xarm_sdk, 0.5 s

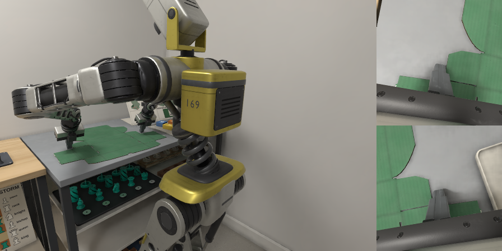R 592 -211 815, 50 -4 -86, -9 -100 0, 0. L 627 178 815, 51 -5 -86, -9 -100 0, 0. Base. Camera -428 494 1217, 65 -71 -29, -73 -68 3
right.set_servo_cartesian([592.4, -211.2, 815.4, 180.0, -30.3, -5.0])
right.set_gripper_position(0)
left.set_servo_cartesian([626.9, 178.1, 815.4, 179.9, -30.5, -4.8])
left.set_gripper_position(0)
base.move(0.0, 0.0, 0.0)

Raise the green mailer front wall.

right.set_servo_cartesian([582.6, -205.1, 812.5, 179.9, -29.7, -5.0])
left.set_servo_cartesian([615.0, 173.7, 812.5, 179.9, -30.0, -4.9])
base.move(0.1, 0.0, 0.0)
